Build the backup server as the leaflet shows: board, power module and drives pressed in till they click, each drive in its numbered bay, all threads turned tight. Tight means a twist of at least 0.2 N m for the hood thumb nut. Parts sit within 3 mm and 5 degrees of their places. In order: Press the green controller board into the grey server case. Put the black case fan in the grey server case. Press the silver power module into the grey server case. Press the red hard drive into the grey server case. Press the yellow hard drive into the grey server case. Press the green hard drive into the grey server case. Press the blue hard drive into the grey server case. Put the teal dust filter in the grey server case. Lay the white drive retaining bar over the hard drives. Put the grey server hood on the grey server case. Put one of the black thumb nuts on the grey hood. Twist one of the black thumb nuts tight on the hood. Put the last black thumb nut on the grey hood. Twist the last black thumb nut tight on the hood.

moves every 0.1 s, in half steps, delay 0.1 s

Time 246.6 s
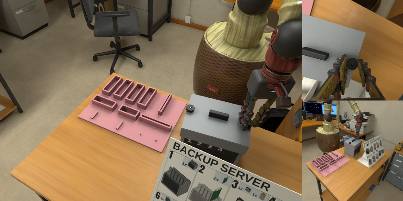C546 R578628356500600499600499498024e595490434

hold
R500498504
hold
hold
hold
hold
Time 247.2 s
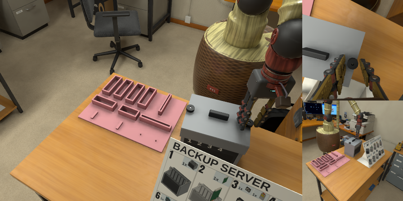C546 R578628356500600499600500498035e595489434

hold
hold
R500496504
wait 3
R498498504500466500500
R498498504500430500500
R499496502498406499500
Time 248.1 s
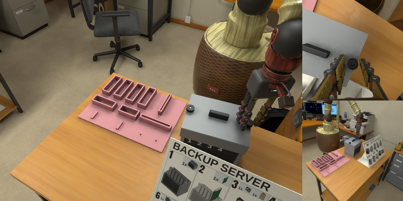C546 R578628356500600499599500515035e595489434

R501496503498394499500
R500496504499390502500
R500496504499388502500
R501496503500388500500
R499498502500388500500
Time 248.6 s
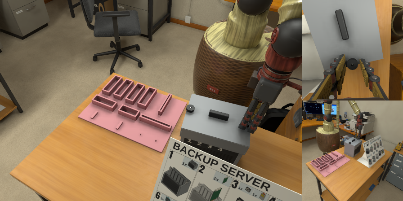C546 R578628356500600499541501591035e595489434

R499498502500390500500
R498496504500390500500
R500496504500388500500
R500496504500388500500
R501496503500388500500
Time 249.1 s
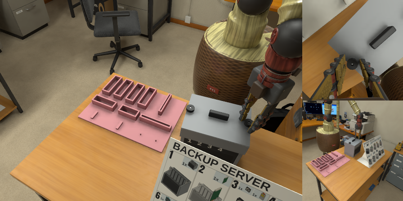C546 R578628356500600499442501582035e595489434

R499496502500388500500
R499498502500390500500
R499498502498390499500
R500496504498388499500
R500496504499388502500
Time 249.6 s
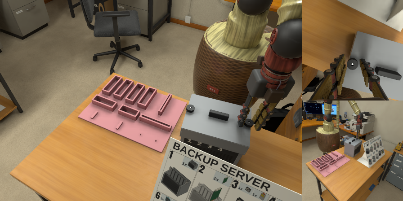C546 R578628356501600499400501492035e595489434

R501496503499388502500
R501496503500388500500
R499496502500390500500
R499498502500390500500
R498498504500388500500
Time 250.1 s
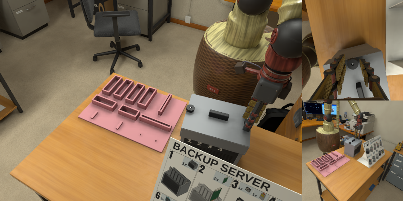C546 R578628356500600499457499410035e595489434

R500496504497388501500
R501496503497388501500
R501496503500392500500
R499496502500402500500
R499496502500418500500
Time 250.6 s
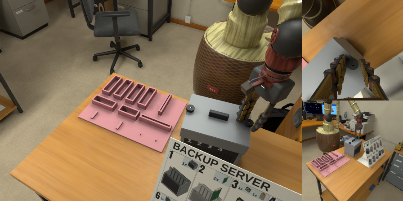C546 R578628356500600499555499416035e595489434

R500496504500450500500
hold
hold
R499498502500500500483
R499498502
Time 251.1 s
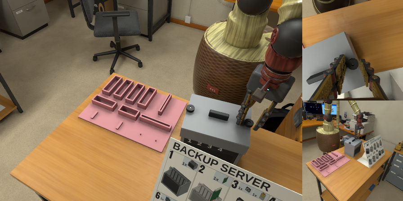C546 R578628356500600499577499437035e595489434

hold
hold
R500496504
hold
hold
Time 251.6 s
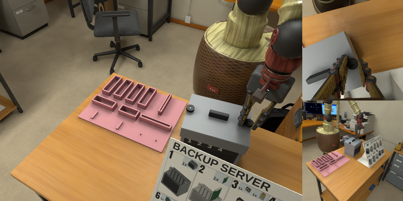C546 R578628356500600499578499437024e595490434

hold
R500496504498506499492
R500496504500534500500
R500496504500568500500
R500496504500592500500
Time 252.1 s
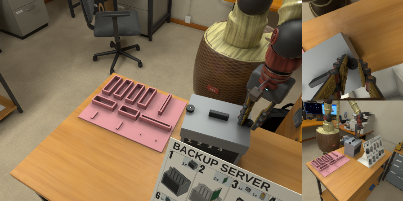C546 R578628356500600499566499424024e595490434

R500496504500606500500
R500496504500610500500
R500496504500612500500
R500496504500612500500
R498496504500612500500
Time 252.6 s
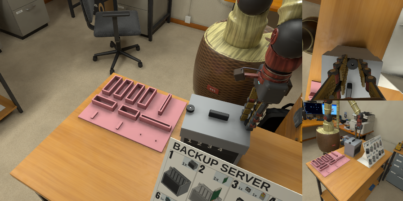C546 R578628356500600499472499404024e595489434

R498496504500610500500
R498496504500610500500
R498496504500612500500
R498496504500612500500
R498496504500612500500
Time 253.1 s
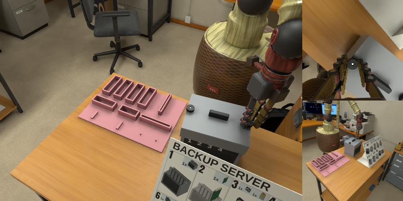C546 R578628356500600499403500475024e595490434

R498496504500612500500
R498496504500612500500
R498494504500612500500
R498494504500612500500
R498494504500610500500
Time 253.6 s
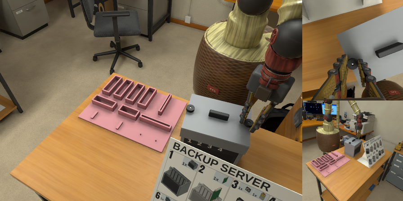C546 R578628356500600499430501571024e595490434

R498494504500610500500
R498494504500612500500
R498494504500612500500
R498494504501612498500
R498494504501612498500
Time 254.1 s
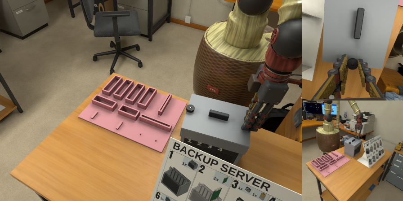C546 R578628356500600498526502597024e595489434

R498494504501612498500
R498494504501610498500
R498494504501608498500
R498494504501600498500
R498494504501584498511
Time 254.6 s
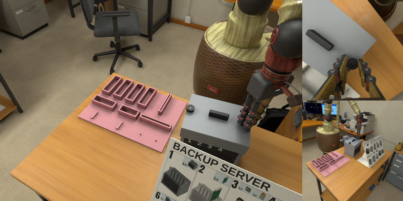C546 R578628356500600498596500528024e595489434

R500494504501550498500
hold
hold
hold
hold
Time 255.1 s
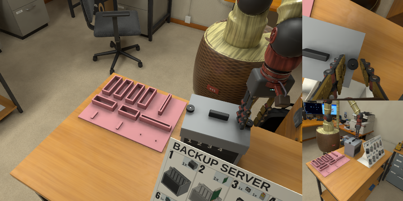C546 R578628356501600499600499497035e595489434

hold
hold
hold
R498496504499466502500
R498496504499430502500
R501496503500406500500
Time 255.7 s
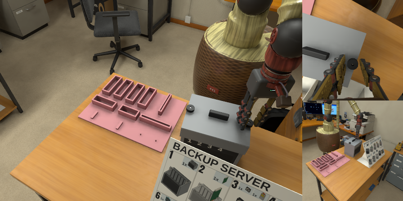C546 R578628356500600499600500507035e595489434

R501498503500396500500
R499498502500390500500
R498496504500388500500
R499496502500388500500
R501496503500388500500
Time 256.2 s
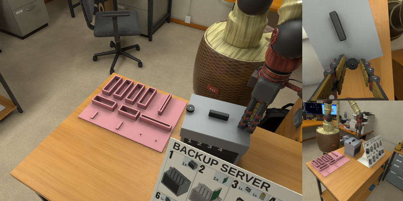C546 R578628356500600499551501586035e595490434

R501496503500390500500
R500496504500390500500
R498496504500388500500
R498498504498388499500
R499498502498388499500
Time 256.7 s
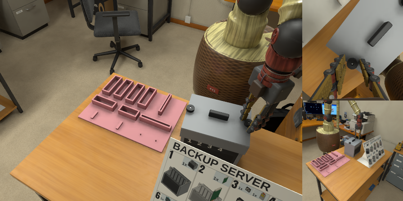C546 R578628356500600499451501587035e595490434

R501496503500388500500
R501496503499390502500
R501496503499390502500
R498496504500388500500
R499496502500388500500
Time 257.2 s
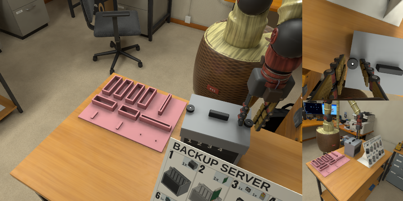C546 R578628356500600499400500502035e595490434

R498498504500388500500
R500498504499388502500
R501496503499390502500
R501496503500390500500
R499496502500388500500
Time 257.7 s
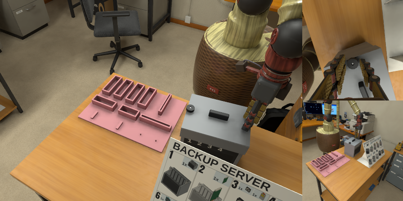C546 R578628356500600499448499415035e595490434

R498496504500388500500
R500496504498388499500
R501496503498392499500
R501496503500402500500
R499498502500416500500
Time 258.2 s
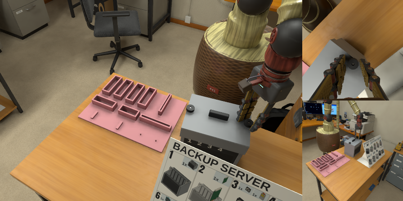C546 R578628356501600499547499412035e595490434

R499498502500450500500
hold
R500496504
R500496504500500500483
hold
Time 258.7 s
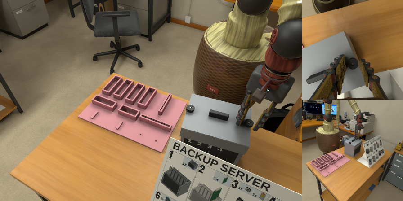C546 R578628356501600499577499437035e595490434

hold
hold
hold
hold
hold
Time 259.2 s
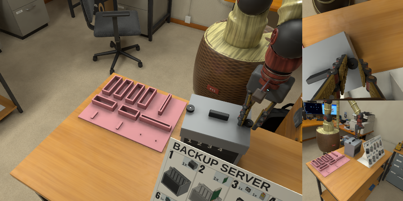C546 R578628356501600499577499437025e595490434

hold
R500496504499506502492
R500496504499534502500
R500496504500568500500
R500496504500592500500
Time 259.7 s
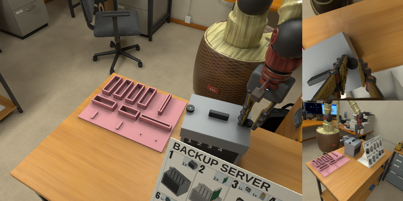C546 R578628356500600499570499429024e595490434

R500496504500606500500
R500496504500612500500
R500496504501612498500
R500496504501612498500
R500496504500612500500
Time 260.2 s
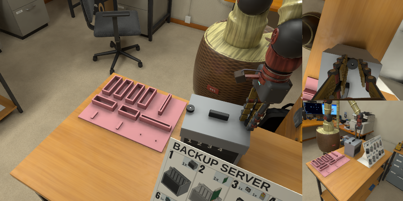C546 R578628356500600499483499401024e595490434

R500496504500612500500
R500496504500612500500
R500496504500614500500
R500496504500614500500
R498496504500612500500
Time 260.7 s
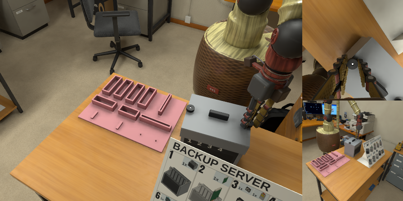C546 R578628356500600499406500465024e595490434

R498496504500612500500
R498496504500612500500
R498496504498612499500
R498496504498612499500
R498494504501612498500
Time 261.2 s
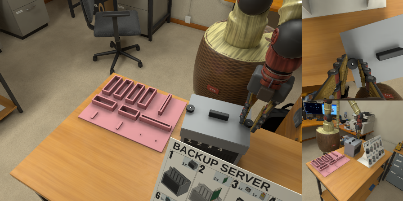C546 R578628356500600499422501563024e595490434

R498494504501612498500
R498494504500614500500
R498494504500614500500
R498494504500612500500
R498494504500612500500
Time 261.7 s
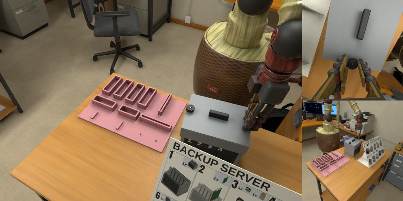C546 R578628356500600499516501599024e595490434

R498494504500612500500
R498494504500612500500
R498494504500610500500
R498494504500600500500
R498494504500584500511
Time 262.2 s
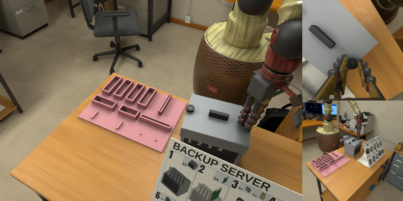C546 R578628356500600499593500537024e595490434

R498494504500550500500
R498494504500518500500
hold
hold
hold
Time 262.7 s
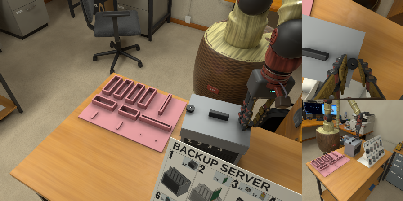C546 R578628356500600499600500498028e595490434

R501496503
hold
hold
hold
hold
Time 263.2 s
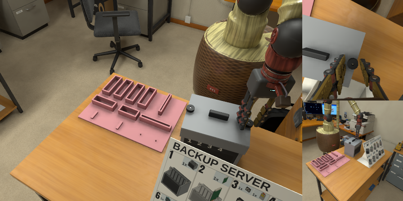C546 R578628356500600499600500498035e595490434

R500496504500474500500
R500498504500442500500
R499498502500416500500
R499496502500400500500
R499496502500392500500
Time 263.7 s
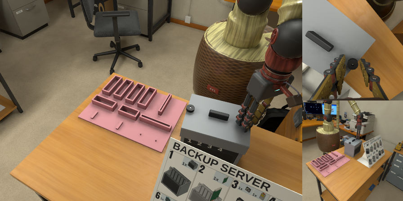C546 R578628356500600499590500544035e595490434

R500496504498390499500
R500496504498392499500
R500496504500392500500
R499498502499390502500
R499498502500390500500
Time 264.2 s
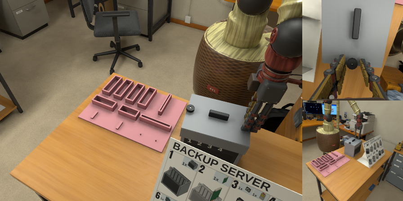C546 R578628356500600499510501599035e595490434

R501496503500390500500
R501496503500392500500
R500496504500392500500
R498496504500390500500
R498496504499390502500
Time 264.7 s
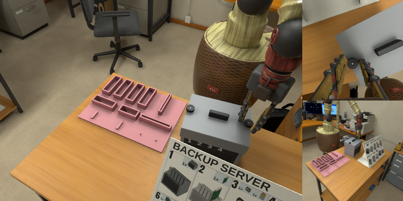C546 R578628356501600499420501560035e595490434

R499498502499390502500
R501498503500392500500
R501496503500392500500
R500496504500390500500
R500496504500390500500
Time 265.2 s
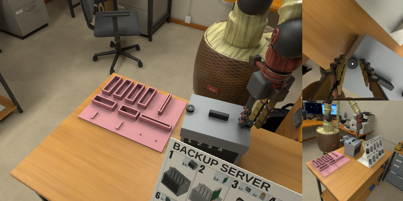C546 R578628356500600499407500463035e595490434

R499498502500392500500
R499496502498392499500
R501496503498390499500
R500496504499390502500
R500498504499390502500
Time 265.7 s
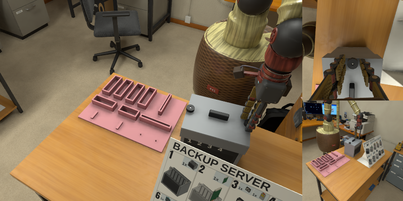C546 R578628356501600499483499401035e595490434

R499498502500390500500
R499496502500392500500
R499496502500394500500
R500496504500408500500
R500496504500430500500
